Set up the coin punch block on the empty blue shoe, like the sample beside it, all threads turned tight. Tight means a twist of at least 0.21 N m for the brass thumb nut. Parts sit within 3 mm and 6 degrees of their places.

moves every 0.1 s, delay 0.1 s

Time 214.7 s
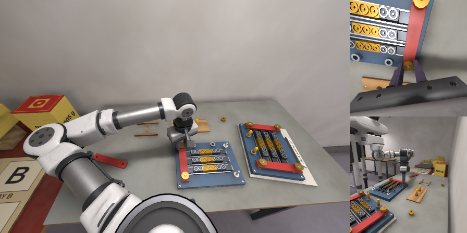C545 R509625332500600500406500466026e424572299

R500500501500563500500e501512502
R500500500500563500500
R500500500501563500500
R500500500501559500510
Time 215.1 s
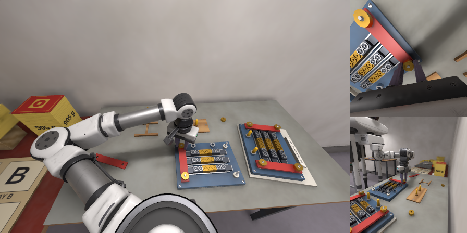C545 R509625332500600500414500551026e424576300

R499500500500538500508
R499500501500516500500
hold
R500500500500496500500
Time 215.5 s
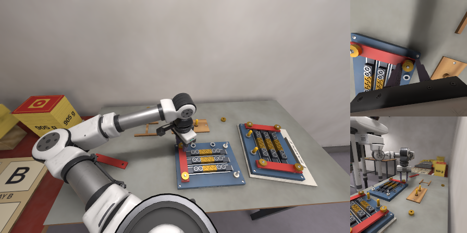C545 R509625332501600500445501583034e424578300

R500500499500475500500
R500500499500453500500
R500500500500440500500e500495500
R500500500499437500500
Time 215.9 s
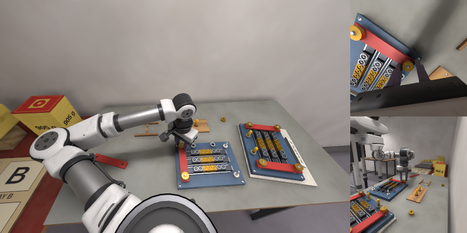C545 R509625332500600500410500543034e424576299

R500500500499437500500
R500500500500437500500
R500500500500437500500
R500500500500437499500
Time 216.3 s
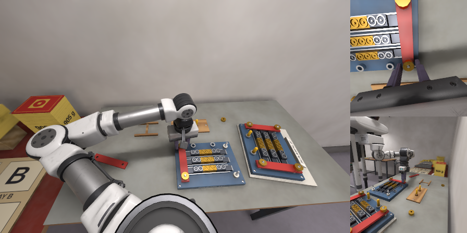C545 R509625332500600500409500458034e424572299

R500500500500437499500
R500500500500437500500e501493500
R500500500499437500500
R500500500499437499500
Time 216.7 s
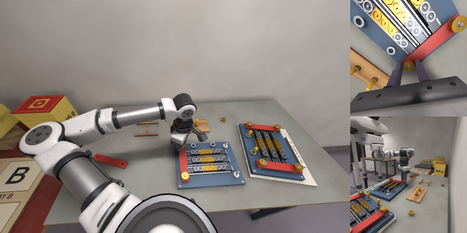C545 R509625332500600500464500407034e424569299

R499499500500437499500
R500499500500437500500
R500500499500437500500
R500501500500437500500e501490499
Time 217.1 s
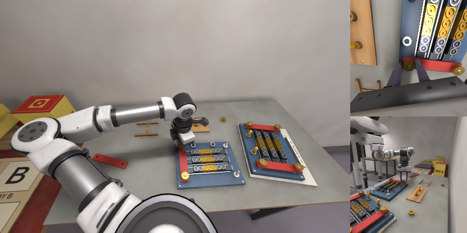C545 R509625332500600500559500419034e424564298

R500500500499437500500
R500500500499437500500
R500500500500437500500
R500500500500437500500
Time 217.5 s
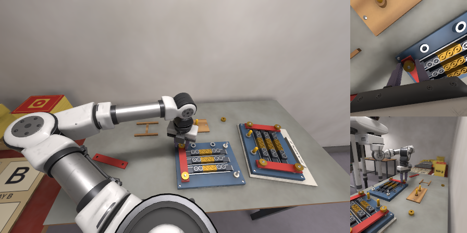C545 R509625332500600500600500494034e424559297

R500500500500437500500e503489499
R500500500500437500500
R500500500500437500500
R500500500500437500500
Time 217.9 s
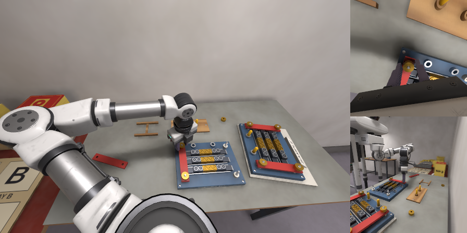C545 R509625332500600500576500565034e425555297

R500500499500437500500
R500500500500441500485e503488498
R500500500500462500500
R501500500500484499500
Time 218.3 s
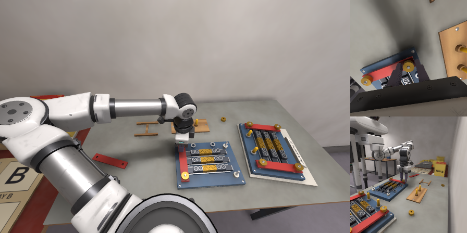C545 R509625332500600500499500600033e427548296

hold
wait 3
R500500500500501500490
hold
hold
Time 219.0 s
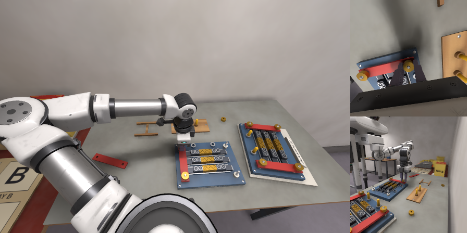C545 R509625332500600500497500600025e427548296

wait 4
R500500500500524500500
R500500501500549500500
R500500501500562500500
R500500501500562500500
